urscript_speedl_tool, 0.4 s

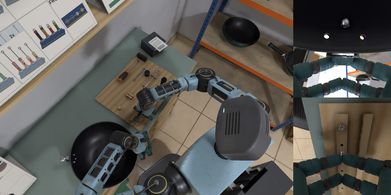R 83 1044 451, 8 99 12, -82 0 57, 0, tips 19 -7 110, 19 8 110, -19 6 110, -19 -7 112. L 95 1002 263, 56 82 13, -22 0 97, 20, tips 19 18 109, 19 -18 108, -19 -5 107, -19 5 107. Base. Camera 1090, 8 88 46, 100 -9 0

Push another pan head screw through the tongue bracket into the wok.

speedl(in_tool([0.029, -0.030, -0.015, -0.25, 0.65, -0.04]), a=5) # right
rq_move(255) # right
set_thumb([0.000, 0.000, 0.000]) # right
set_index([0.000, 0.000, 0.000]) # right
set_middle([0.000, 0.000, 0.000]) # right
set_ring([0.000, 0.000, 0.000]) # right
speedl(in_tool([0.000, 0.000, 0.000, 0.00, 0.00, 0.00]), a=5) # left
rq_move(244) # left
set_thumb([0.000, 0.000, 0.000]) # left
set_index([0.000, 0.000, 0.000]) # left
set_middle([0.000, 0.000, 0.000]) # left
set_ring([0.000, 0.000, 0.000]) # left
set_base([0.000, 0.000, 0.000])
